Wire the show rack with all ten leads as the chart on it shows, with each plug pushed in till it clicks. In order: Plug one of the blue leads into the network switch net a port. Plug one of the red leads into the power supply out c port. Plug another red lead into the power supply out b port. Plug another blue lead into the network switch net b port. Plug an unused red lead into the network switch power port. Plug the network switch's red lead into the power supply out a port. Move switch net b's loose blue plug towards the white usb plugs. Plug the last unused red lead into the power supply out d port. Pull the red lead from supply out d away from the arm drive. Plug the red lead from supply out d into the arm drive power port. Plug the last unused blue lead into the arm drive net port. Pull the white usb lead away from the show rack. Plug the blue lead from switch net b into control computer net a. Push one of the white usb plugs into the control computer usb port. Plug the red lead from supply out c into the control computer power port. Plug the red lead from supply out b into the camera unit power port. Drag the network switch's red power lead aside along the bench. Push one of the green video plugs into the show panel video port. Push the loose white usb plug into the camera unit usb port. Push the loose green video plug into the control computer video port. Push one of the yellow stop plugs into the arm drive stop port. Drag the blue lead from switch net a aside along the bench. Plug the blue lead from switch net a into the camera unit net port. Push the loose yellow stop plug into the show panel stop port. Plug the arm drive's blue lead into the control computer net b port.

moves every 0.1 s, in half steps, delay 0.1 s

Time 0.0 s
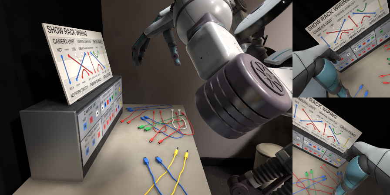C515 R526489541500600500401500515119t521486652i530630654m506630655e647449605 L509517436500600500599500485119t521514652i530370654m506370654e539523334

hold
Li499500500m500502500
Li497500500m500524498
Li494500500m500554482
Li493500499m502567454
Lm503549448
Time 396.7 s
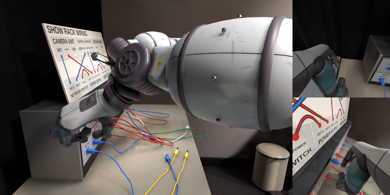C515 R462563475479598502505499600008t524538633i526578636m509554593e559504514 L461560366485588545594499533021t524471633i525413635m508446593e588508282

R559528596499492492500e547510609
R575542580499492492500e550516604
R581546565499492492500e549506590
R592556545500492490500e547492576
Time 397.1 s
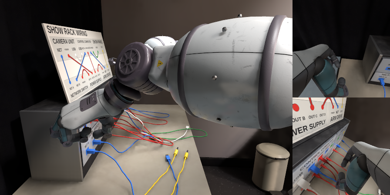C515 R476570494485599500499500600008t524538633i526578636m509554593e569506537 L461560366485588545594499533021t524471633i525413635m508446593e588508282

R597558526500492490500e541494561
R597560500500492490500e532512546
R595564481500492490500e520524529
R591566462500492490500e510528516
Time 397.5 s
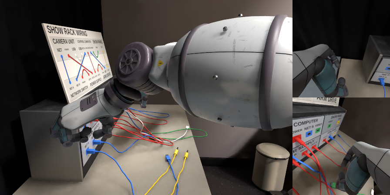C515 R497582498490600500492499600008t524538633i526578636m509554593e578507552 L461560366485588545594499533021t524471633i525413635m508446593e588508282

R589564453500494490500e502530504
R585568447500494490500e493534492
R578570450500492490500e493536492
R565578460500492490500e490538487
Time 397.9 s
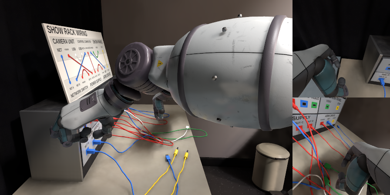C515 R518598487497600500486500599008t524538633i526578636m509554593e579515553 L461560366485588545594499533021t524471633i525413635m508446593e588508282

R545576472499494492500
R522556485
R507532495
R500514500
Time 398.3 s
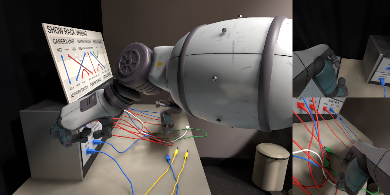C515 R524610483500600500483500599008t524538633i526578636m509554593e578521552 L461560366485588545594499533021t524471633i525413635m508446593e588508282

R500508500
hold
hold
hold
R500506500t500503500i500497500
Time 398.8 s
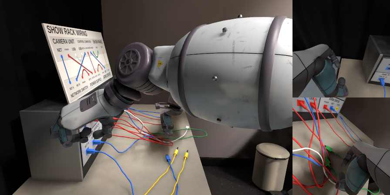C515 R524611483500600500483500599008t524538633i526578636m509554593e578523552 L461560366485588545594499533021t524471633i525413635m508446593e588508282

R501512498t500503499i500496498m500500499
R501520498t500501500i500498500m499500500
R500526500i500498499
R502528501t501504498i501495498m500500498
